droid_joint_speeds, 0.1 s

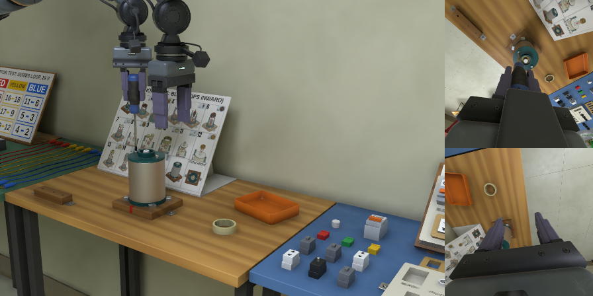R joints 111 58 -108 127 -83 8 46, 385 -274 289, 1 0 -100, -93 -37 -1, 62. L joints 129 0 -128 107 -45 28 -108, 421 -5 296, 0 1 -100, 85 -53 0, 30. Torso joints 496. Base. Camera -109 -1184 514, 54 80 -27, 83 -56 1

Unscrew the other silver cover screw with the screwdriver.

[0.00, 0.00, 0.00, 0.00, 0.00, 0.00, 0.00, 0.34, -0.28, 0.15, 0.32, -0.08, -0.48, -0.10, 2.06, 0.99, 0.000, 0.000, 0.000, 0.00]
